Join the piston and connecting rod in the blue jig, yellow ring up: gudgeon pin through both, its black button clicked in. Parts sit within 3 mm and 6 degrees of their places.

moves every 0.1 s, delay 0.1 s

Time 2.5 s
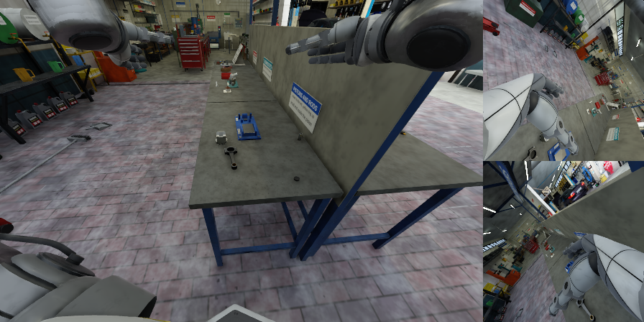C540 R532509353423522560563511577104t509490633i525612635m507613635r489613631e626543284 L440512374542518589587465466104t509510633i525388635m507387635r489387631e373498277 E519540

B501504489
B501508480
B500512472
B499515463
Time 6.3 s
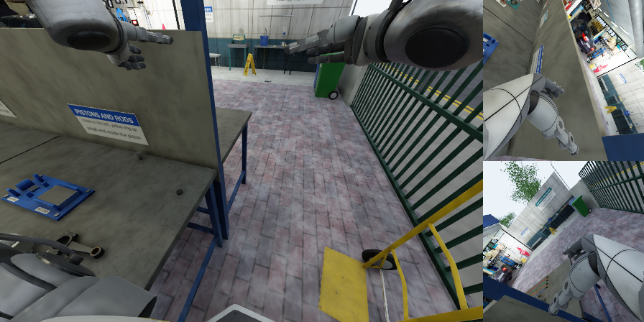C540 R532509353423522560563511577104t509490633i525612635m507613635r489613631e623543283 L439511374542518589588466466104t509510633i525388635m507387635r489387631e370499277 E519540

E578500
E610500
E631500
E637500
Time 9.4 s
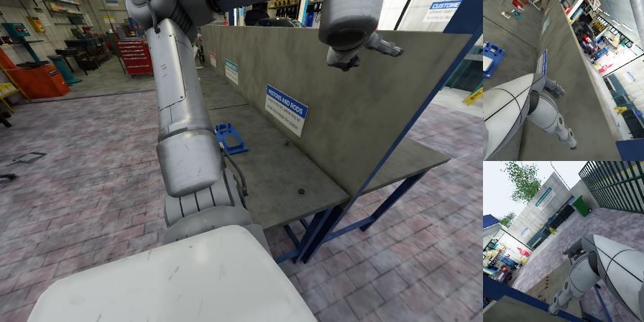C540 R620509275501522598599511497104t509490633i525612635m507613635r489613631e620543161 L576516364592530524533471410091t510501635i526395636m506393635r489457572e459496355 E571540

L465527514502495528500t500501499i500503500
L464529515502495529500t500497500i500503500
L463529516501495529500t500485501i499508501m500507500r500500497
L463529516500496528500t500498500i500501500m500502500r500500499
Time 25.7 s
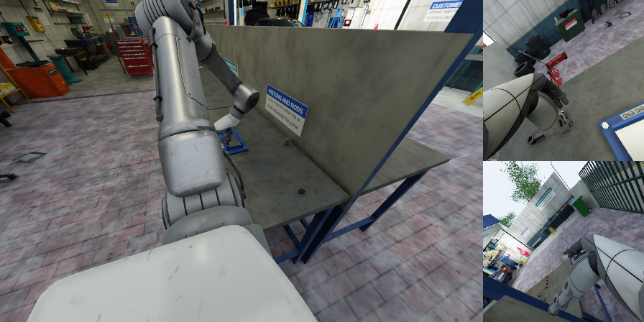C540 R620509275501522598599511497104t509490633i525612635m507613635r489613631e620543160 L475605393499600499591501542026t516468633i525427634m507426634r489456570e460497356 E571540

L500509453489498493500
L500514462491499495500i500498500
L500516472493499497500
L501516480495500498500
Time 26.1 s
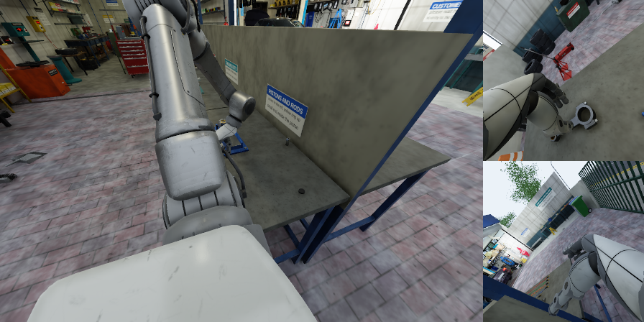C540 R620509275501522598599511496104t509490633i525612635m507613635r489613631e620543160 L476610376506599487590500544037t514476634i525423635m507422635r489457571e458495354 E571540

L501513489
L500509494499500499500
hold
hold
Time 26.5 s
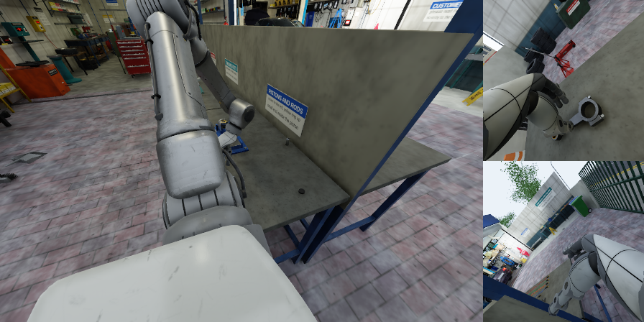C540 R620509275501522598599511496104t509490633i525612635m507613635r489613631e620543160 L476614373507599485590500544038t514476634i525422635m507422635r489457571e458498355 E571540

hold
L500504499
L500510498
L501520496
L501526495
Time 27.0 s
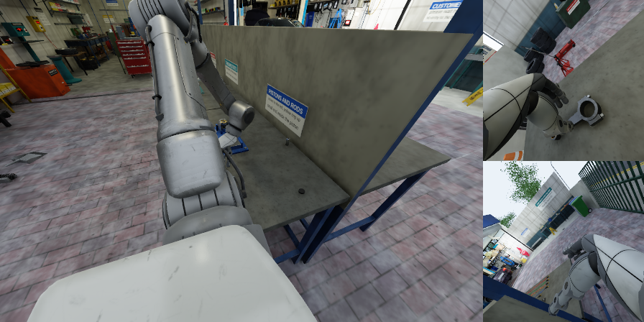C540 R620509275501522598599511496104t509490633i525612635m507613635r489613631e620543160 L477617373508599485590500544038t514476634i525422635m507422635r489457571e458501358 E571540

L501527495
L501523495t500497500i500501500m500502500
L501515496t501494500i500504500m500505500
L500508497m500505500
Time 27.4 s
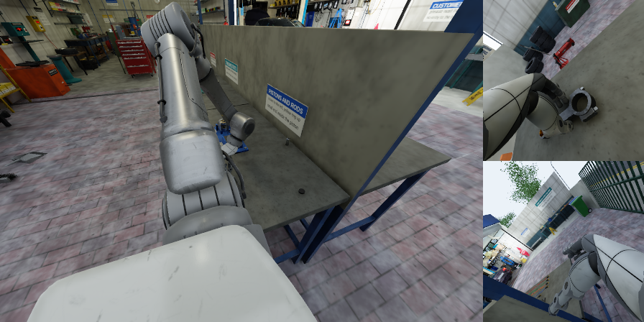C540 R620509275501522598599511496104t509490633i525612635m507613635r489613631e620543160 L477627371508598484590500544037t514476634i525422635m507423635r489457571e458508362 E571540

Lt501495500i500504500m500505500
Lt501496500i500504500m500505500
Lt501496500i500504500m500505500
Lt501496500i500504500m500505500
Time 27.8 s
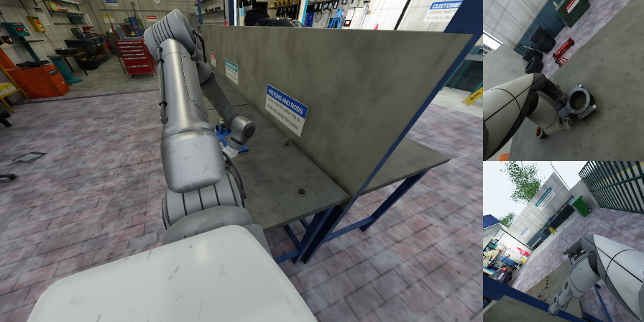C540 R620509275501522598599511496104t509490633i525612635m507613635r489613631e620543160 L477629371507599485590500544024t515469634i525427635m507430635r489457571e458510364 E571540

Lt500501500i500505500m500505500
Li500505500m500501500
Li500505500
Li500506500
Li500506500
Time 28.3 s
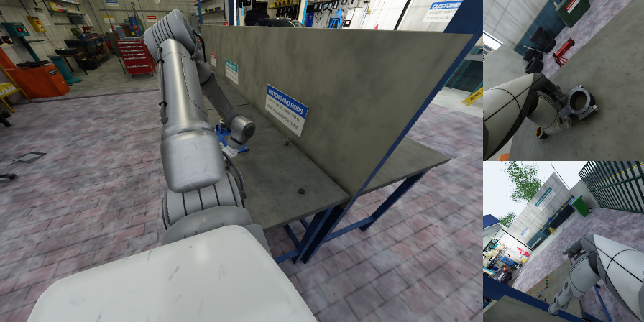C540 R620509275501522598599511496104t509490633i525612635m507613635r489613631e620543161 L477629371507599485590501544022t515469635i525430636m507433636r489457571e458510364 E571540

Li500507500
Lt500498499i500503499m500502499
Lt501490498i499506498m500505498r500500499
L501501500t502482495i498510496m500509496r500500497
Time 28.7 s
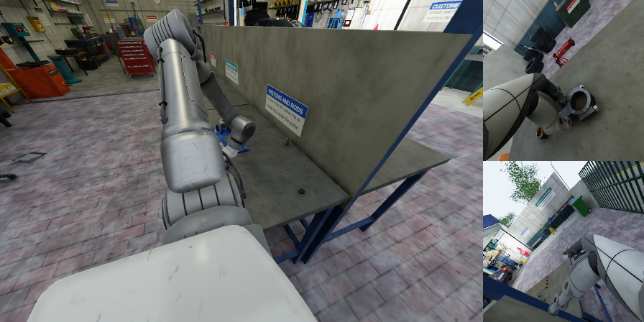C540 R620509275501522598599511496104t509490633i525612635m507613635r489613631e620543161 L477629371507599485590501544020t515469634i526433636m507433635r489457571e458510364 E571540

L501495499t502478493i498513496m499510496
L501486499t502479494r500500497
L500470499t502479493m499510496r500500497
L499457500500499500500t502479493r500500497
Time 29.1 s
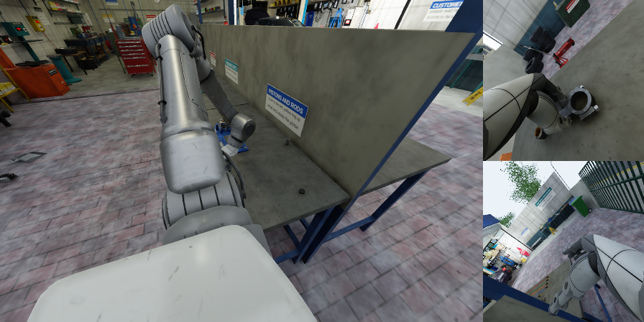C541 R620509275501522597599511496104t509490633i525612635m507613635r489613631e620543160 L478626371507598484590500544017t516467634i526434636m506435635r489457568e458508362 E571540

L499454502500495500500t502479493r500500497
L499460506500490499500t501479493r500499497
L499471511500484499500t501479493r500499497
L500482516500479500500t501479493r500499497
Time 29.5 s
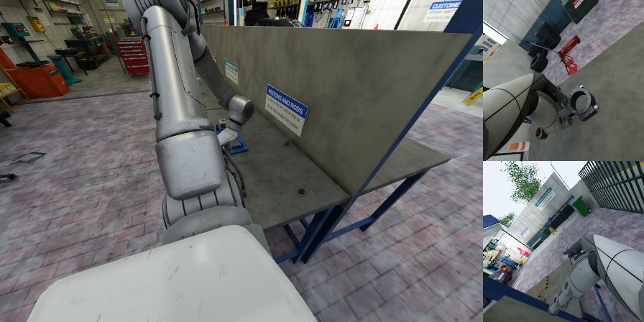C540 R620509275501522598599511496104t509490633i525612635m507613635r489613631e620543160 L478608374510598486583499555017t516467634i526434636m506435635r489456563e458494353 E571540

L500491520500474500500t501479493
L500496521500471500500t501479493r500499498
L500498522500470500500t501479493
L500498522500470500500t501479493r500498499
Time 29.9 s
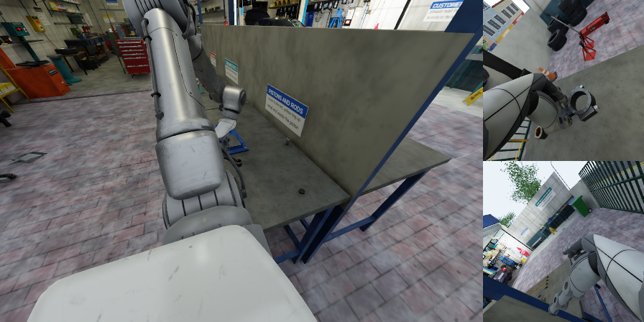C540 R620509275501522598599511496104t509490633i525612635m507613635r489613631e620543160 L478606382514598490559500581017t516467634i526434636m506435635r489455561e457496354 E571540

L500499522501470499500t501479493
L500498522501470499500t501479493
L501498522501470500500t501479493
L501498522500469500500t501479493
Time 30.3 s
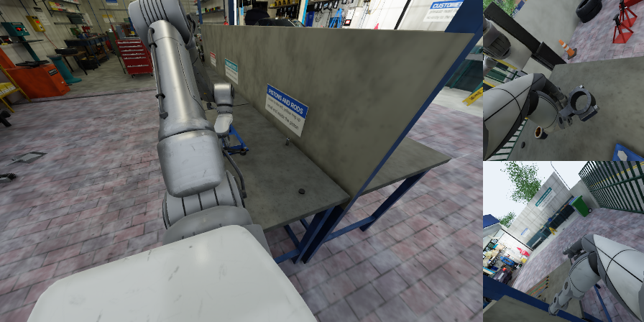C540 R620509275501522598599511496104t509490633i525612635m507613635r489613631e620543160 L479606394517598498514500599017t516467634i526434636m506435635r489453560e456502358 E571540

L501499521500469500500t501479493
L500498522501469500500t501479493
L501498522501470500500t500479493
L501498521501470500500t500479493
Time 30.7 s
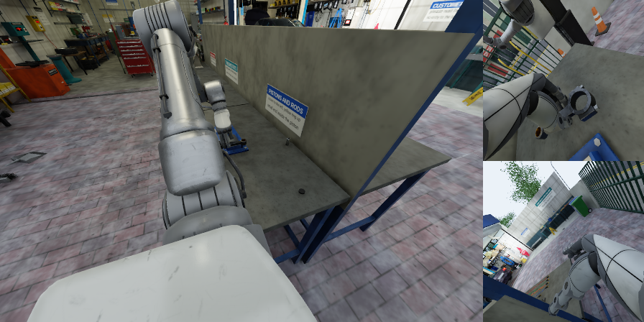C540 R620509275501522598599511497104t509490633i525612635m507613635r489613631e620543160 L480606404517598505469501595017t516467634i526434636m506435635r489453560e455505360 E571540

L501498521501469500500t500479493
L501498522501469500500t500479493
L502498522501470500500t500479493
L502498522501470500500t500479493
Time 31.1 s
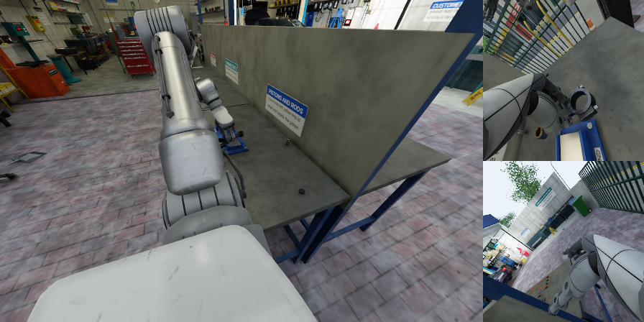C540 R620509275501522598599511497104t509490633i525612635m507613635r489613631e620543160 L480606413513599511435500576017t516467634i526434636m506435635r489453560e455506360 E571540

L502498521501469500500t500479493
L502497521501469500500t500479493
L502497522501469500500t500479493
L502497522501469500500t500479493
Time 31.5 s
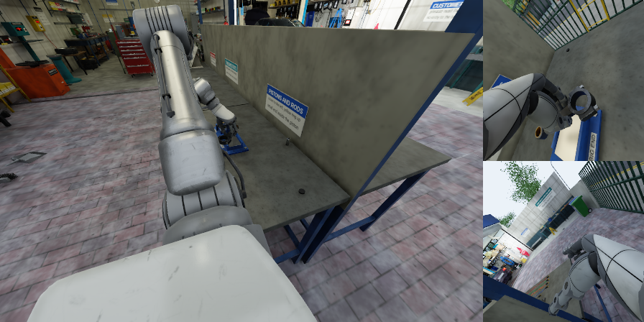C540 R620509275501522598599511496104t509490633i525612635m507613635r489613631e620543160 L481606424506599516407500535017t516467634i526434636m506435635r489453560e455505359 E571540

L502498522501469500500t500479493
L502498522501470500500t500479493
L503499521501471500500t499479493
L503500520501473500500t499479493
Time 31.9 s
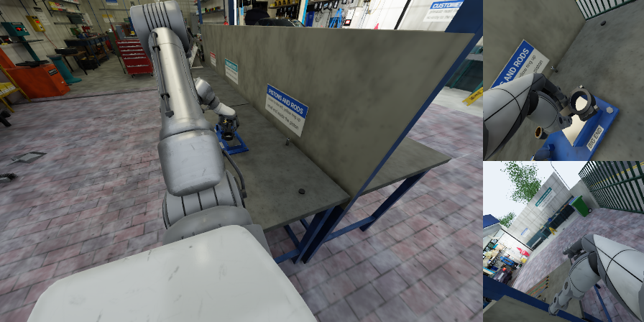C540 R620509275501522598599511496104t509490633i525612635m507613635r489613631e620543160 L482607435499599517400500492017t516467634i526434636m506435635r489453560e454504359 E571540

L502505517501478500500t499479493
L500510515501483501500t499479493
L499514511501489501500t499479493
L499514507501494500500t499479493
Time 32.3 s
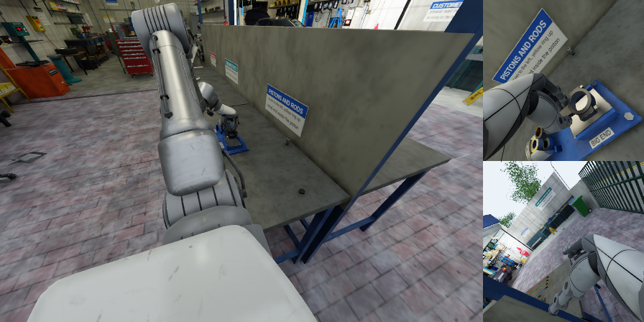C540 R620509275501522598599511496104t509490633i525612635m507613635r489613631e620543160 L482611441495599516405500468017t516467634i526434636m506435635r489453560e454506360 E571540

L499511503t499479493
L500506500t499479493
L500501499t499479493
Lt499479493
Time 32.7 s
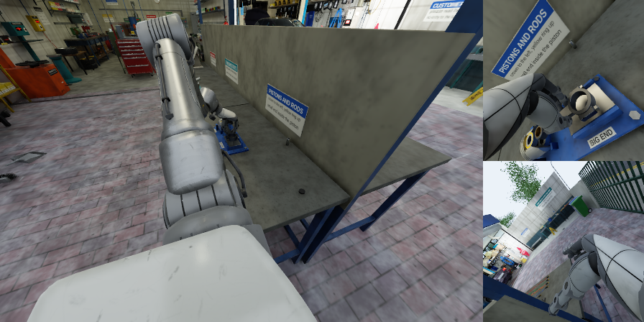C541 R620509275501522598599511496104t509490633i525612635m507613635r489613631e620543160 L482616443494599516406500465017t516467634i526434636m506435635r489453560e454510362 E571540

Lt499479493
Lt499479493
Lt499479493
L499500499499500500500t498479493
L499502500498500499500t498479493
L499505501497500499500t498479493
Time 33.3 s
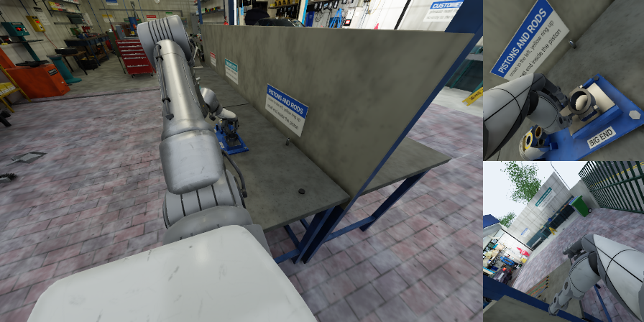C540 R620509275501522598599511496104t509490633i525612635m507613635r489613631e620543160 L482617443495599515406500465017t516467634i526434636m506435635r489453560e454511363 E571540

L498506502497500499500t498479493i498511496
L497504503498500499500t498479493
L497501505t498479493
L497498507t498479493
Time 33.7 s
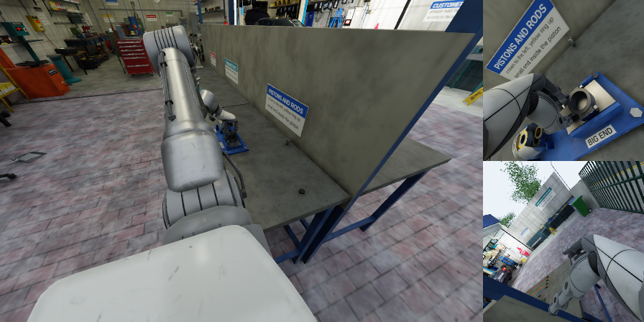C541 R620509275501522598599511496104t509490633i525612635m507613635r489613631e620543160 L481619445496599512406500465017t516467634i525434636m506435635r489453560e454515365 E571540

L496497508t498479493
L494497510t498479493
L494497512t498479493
L495498510501500500500t498479493
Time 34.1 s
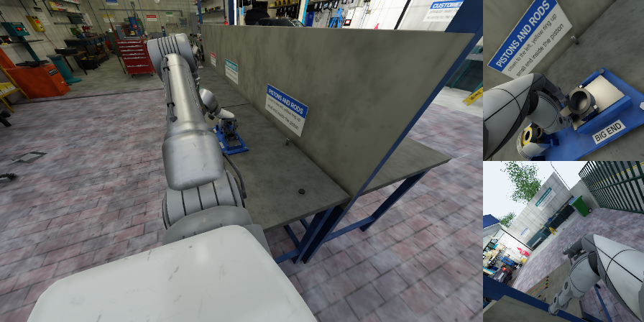C540 R620509275501522598599511496104t509490633i525612635m507613635r489613631e620543160 L479619450496599512406500465017t516467634i525434636m506435635r489453560e454519367 E571540

L496498508t497479493
L497497505t497479493
L498497502501500500500t497479493i499511496
L499497500t497479493
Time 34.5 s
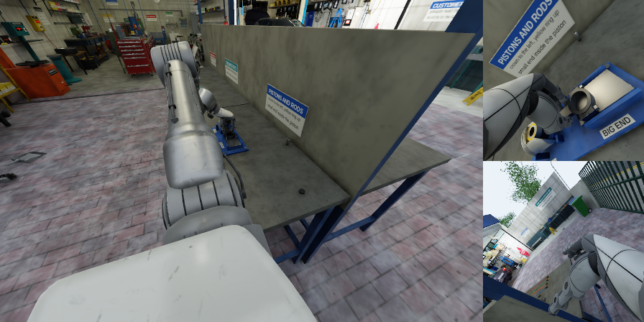C541 R620509275501522598599511496104t509490633i525612635m507613635r489613631e620543159 L478619453496599513406500465017t516467634i525434636m506435635r489453560e454522368 E571540

Lt497479493
Lt497479493
Lt497479493
L499498499t497484495i499508498m500507497
L499499499t499495499i500503499m500503499
Lt500501500i500499500m500499500
